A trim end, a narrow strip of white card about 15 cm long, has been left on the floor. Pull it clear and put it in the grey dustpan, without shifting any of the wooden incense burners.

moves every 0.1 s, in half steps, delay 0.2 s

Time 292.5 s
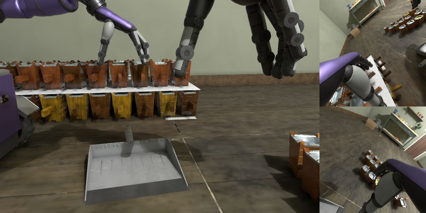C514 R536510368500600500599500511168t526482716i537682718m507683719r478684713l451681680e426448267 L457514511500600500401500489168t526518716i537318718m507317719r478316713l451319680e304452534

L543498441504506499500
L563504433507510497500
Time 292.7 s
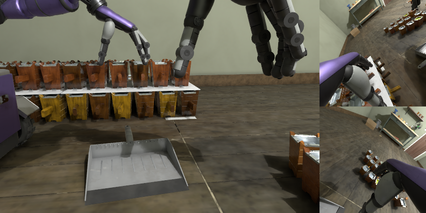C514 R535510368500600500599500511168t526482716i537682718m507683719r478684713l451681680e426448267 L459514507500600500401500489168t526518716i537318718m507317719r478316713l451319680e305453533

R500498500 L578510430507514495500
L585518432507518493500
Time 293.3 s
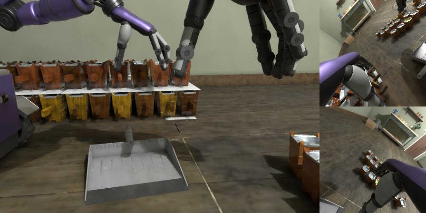C514 R536510368500600500599500511168t526482716i537682718m507683719r478684713l451681680e426448267 L482519487502599510400501504168t526519716i537318718m507317719r478316713l451319680e330462523

L592532451509522486500
L592532451509522486500
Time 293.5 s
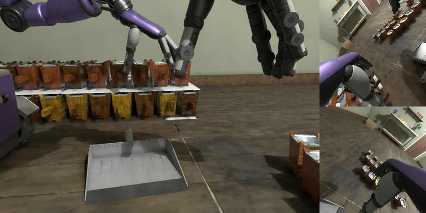C514 R536510368500600500599500511168t526482716i537682718m507683719r478684713l451681680e426448267 L492523482503599515401502513168t526519716i537318718m507317719r478316713l451319680e340463519

L591532453509522486500
L591534455509522486500
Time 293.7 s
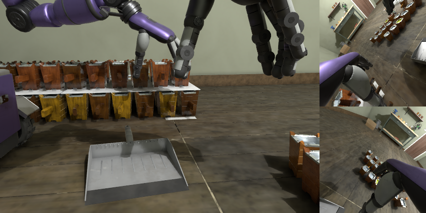C514 R536510368500600500599500511168t526482716i537682718m507683719r478684713l451681680e426448267 L502526477507598519402503521168t526519716i537318718m507317719r478316713l451319680e349463516

L588538457509522486500
L587546465509522486500
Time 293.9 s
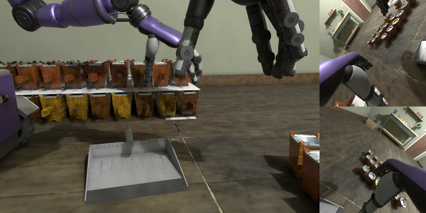C514 R536510368500600500599500511168t526482716i537682718m507683719r478684713l451681680e426448267 L513530472510597522404503529168t526519716i537318718m507317719r478316713l451319680e358462512

L585554474507520485500
L580564488505520487500
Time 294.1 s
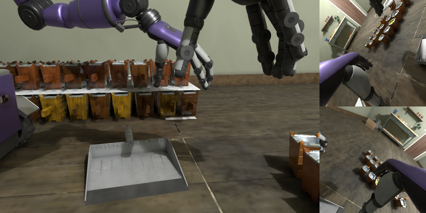C514 R536510368500600500599500511168t526482716i537682718m507683719r478684713l451681680e426448267 L523535467514596526407503537168t526519716i537318718m507317719r478316713l451319680e367461508

L574570499505518487500
L564570507503516486500
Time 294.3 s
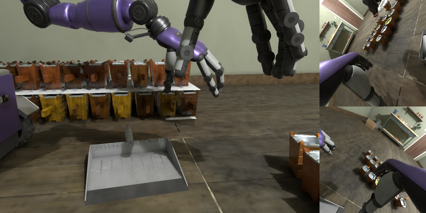C514 R536510368500600500599500511168t526482716i537682718m507683719r478684713l451681680e426448267 L532541465517594529410503544168t526519716i537318718m507317719r478316713l451319680e376459504

L551566512503512486500
L534550515500508488500
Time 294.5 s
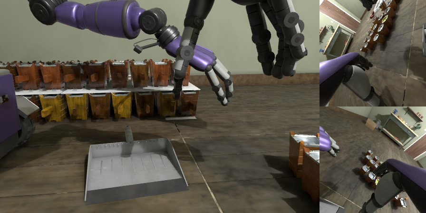C514 R536510368500600500599500511168t526482716i537682718m507683719r478684713l451681680e426448267 L541550465520593531413502550168t526519716i537318718m507317719r478316713l451319680e384456501

L520536512498506489500
L511518508498504489500
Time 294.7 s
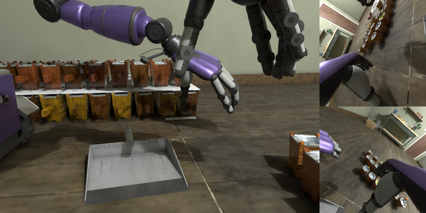C514 R536510368500600500599500511168t526482716i537682718m507683719r478684713l451681680e426448267 L546557466523592532415503553168t526519716i537318718m507317719r478316713l451319680e390454497

hold
hold
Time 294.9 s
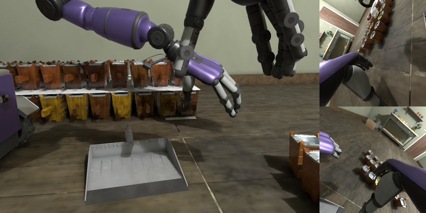C514 R536510368500600500599500511168t526482716i537682718m507683719r478684713l451681680e426448267 L549560467525592531417505555168t526519716i537318718m507317719r478316713l451319680e393453496

hold
hold
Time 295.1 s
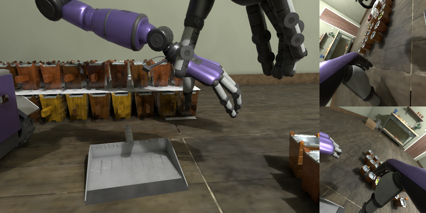C514 R536510368500600500599500511168t526482716i537682718m507683719r478684713l451681680e426448267 L549560467527591530417506555168t526519716i537318718m507317719r478316713l451319680e393453496

hold
hold
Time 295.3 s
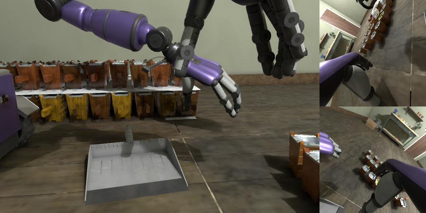C514 R536510368500600500599500511168t526482716i537682718m507683719r478684713l451681680e426448267 L549560467528591530417507555168t526519716i537318718m507317719r478316713l451319680e392453496

L496496497
hold
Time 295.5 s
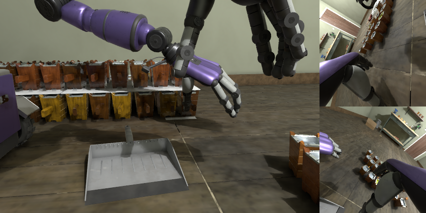C514 R536510368500600500599500511168t526482716i537682718m507683719r478684713l451681680e426448267 L549560467528591530417507555168t526519716i537318718m507317719r478316713l451319680e392453496

hold
hold
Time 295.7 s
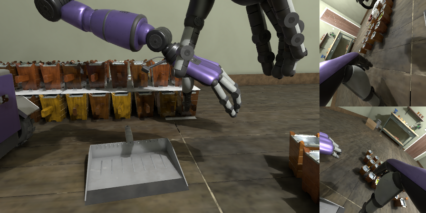C514 R536510368500600500599500511168t526482716i537682718m507683719r478684713l451681680e426448267 L549560467528591530417507555168t526519716i537318718m507317719r478316713l451319680e392453496

hold
hold
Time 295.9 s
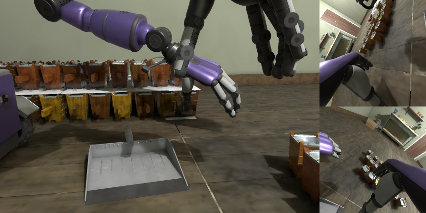C514 R536510368500600500599500511168t526482716i537682718m507683719r478684713l451681680e426448267 L549560467528591530417507555168t526519716i537318718m507317719r478316713l451319680e391454496

Li498500500m500515500r500504501
Li495500500m500553489r500543500l501518508
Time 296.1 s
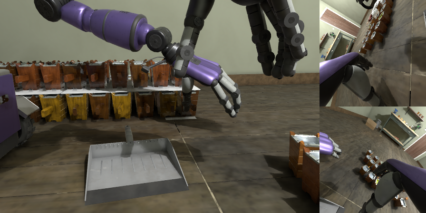C514 R536510368500600500599500511168t526482716i537682718m507683719r478684713l451681680e426448267 L549560467528591530417507555168t526519716i537318718m507317719r478316713l451319680e392454496

Li492500499m502592453r502595470l507569507
Li492500499m503585427r504601425l512607470
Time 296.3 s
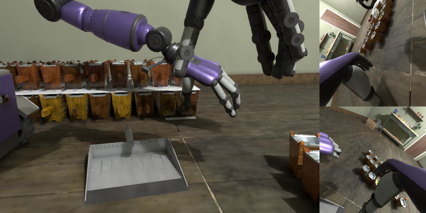C514 R536510368500600500599500511168t526482716i537682718m507683719r478684713l451681680e426448267 L549560467528591530417507555168t526518716i536318718m507326719r478319713l451319680e392454496

Li496499500m499549427r504564407l510589424
Li497497499m501516458r502519436l505541426
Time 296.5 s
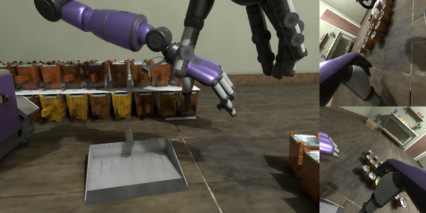C514 R536510368500600500599500511168t526482716i537682718m507683719r478684713l451681680e426448267 L549560467528591530417507555136t526519716i532319718m511394691r479391699l455367691e392454496

Li498499500m502504488r501502475l501504459
Lm502501495r500499495l501499490
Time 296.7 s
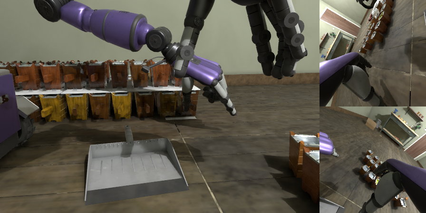C514 R536510368500600500599500511168t526482716i537682718m507683719r478684713l451681680e426448267 L549560467528591530417507555122t526519716i528318717m509423640r482430629l462434632e391454496

Lr500500498l502500496
L500498502l501500497
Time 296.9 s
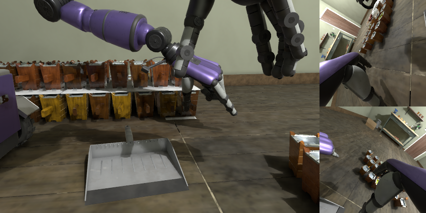C514 R536510368500600500599500511168t526482716i537682718m507683719r478684713l451681680e426448267 L549560467528591530417507555122t526519716i528318718m510424635r482430617l462433611e391454496

L497502516l501500497
L493508533l501500497
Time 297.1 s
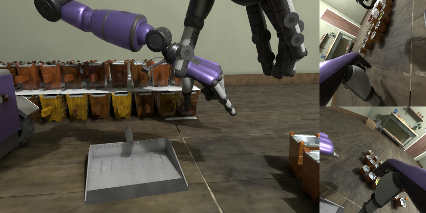C514 R536510368500600500599500511168t526482716i537682718m507683719r478684713l451681680e426448267 L549560467528591530417507555121t526519716i527320718m511424631r482429616l463433609e391454496

L491516553l501500497
L490522567l500499498
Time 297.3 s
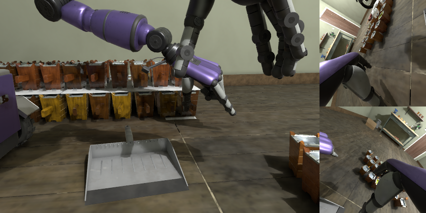C514 R536510368500600500599500511168t526482716i537682718m507683719r478684713l451681680e426448267 L549561470528591531417507555121t526519716i526320718m511424631r482430616l463433608e392453497

L488526581l500499498
L486530581
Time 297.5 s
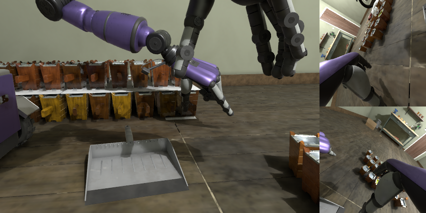C514 R536510368500600500599500511168t526482716i537682718m507683719r478684713l451681680e426448267 L548563476528591531417507555121t526519716i526320718m511424630r482430616l463433606e391452499

L487534563
L490534537
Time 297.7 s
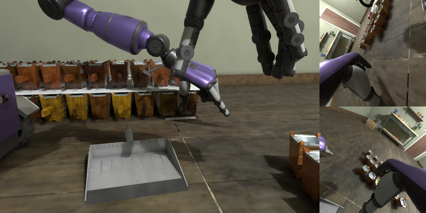C514 R536510368500600500599500511168t526482716i537682718m507683719r478684713l451681680e426448267 L547566484528591531417507555120t526519716i526320718m511424630r482430616l463432605e392451503

L492526517500500502500
L494518507
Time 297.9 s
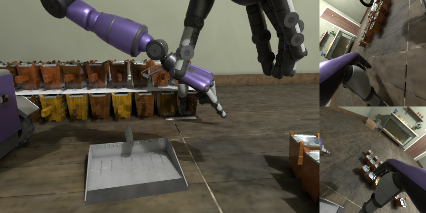C514 R536510368500600500599500511168t526482716i537682718m507683719r478684713l451681680e426448267 L546571490528591530417508556120t526519716i526320718m511424630r482430616l463432605e393449506

L496510501500500500500
L493510496
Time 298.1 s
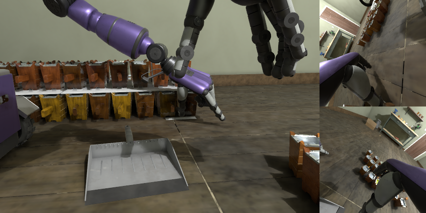C514 R536510368500600500599500511168t526482716i537682718m507683719r478684713l451681680e426448267 L546574492528591530417507556120t526519716i526320718m511424630r482430616l463432605e395447505

hold
hold
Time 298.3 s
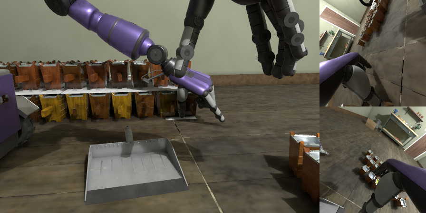C514 R536510368500600500599500511168t526482716i537682718m507683719r478684713l451681680e426448267 L546576493528591530417507556120t526519716i526320718m511424630r482430616l463432605e397446505

L493494494
hold
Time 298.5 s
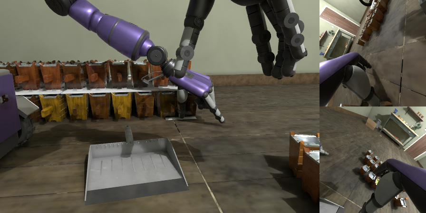C514 R536510368500600500599500511168t526482716i537682718m507683719r478684713l451681680e426448267 L546576493528591530417507556121t526519716i526320718m511424630r482430616l463432605e397446504

hold
L493496494
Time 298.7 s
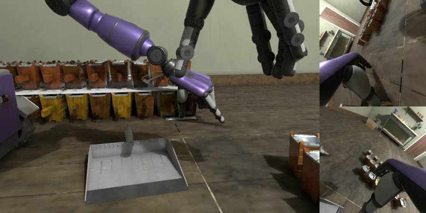C514 R536510368500600500599500511168t526482716i537682718m507683719r478684713l451681680e426448267 L546576493528591530417507556121t526519716i526320718m511424630r482430616l463432605e397446504

L493498496
hold
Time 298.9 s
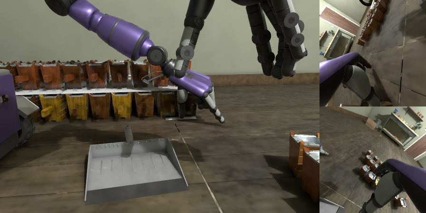C514 R536510368500600500599500511168t526482716i537682718m507683719r478684713l451681680e426448267 L546576493528591530417507556121t526519716i526320718m511424630r482430616l463432605e397446504

L493498494
hold
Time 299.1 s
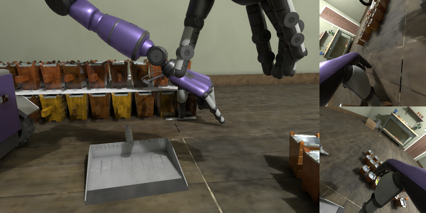C514 R536510368500600500599500511168t526482716i537682718m507683719r478684713l451681680e426448267 L546577493527591530417507556121t526519716i526320718m511424630r482430616l463432605e398446504

L491496494
L491496492
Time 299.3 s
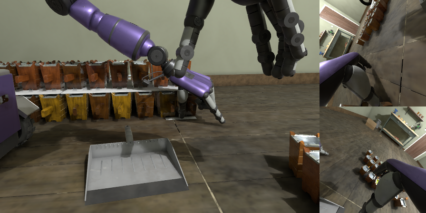C514 R536510368500600500599500511168t526482716i537682718m507683719r478684713l451681680e426448267 L547577493527591530417506555121t526520716i526320718m511424630r482430616l463432605e398446503

L491500482t501498501
L494502468t502498501
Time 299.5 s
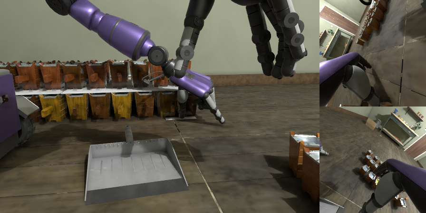C514 R536510368500600500599500511168t526482716i537682718m507683719r478684713l451681680e426448267 L547577493527591530417506555121t526520716i526320718m511424630r482430616l463432605e399446503

L495500454
L497498442t505496502
